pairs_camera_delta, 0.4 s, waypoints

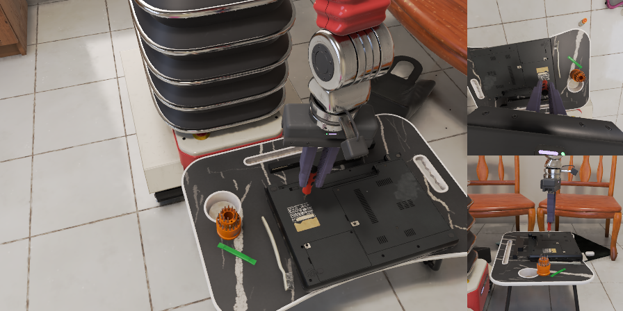R 136 40 704, -1 59 80, -100 -1 -1, 16. Camera 1023, -1 -61 -79

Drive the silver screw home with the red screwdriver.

position x=+100 y=+13 z=-6 rotation rx=-1.0 ry=-15.6 rz=-23.0 grip=-10
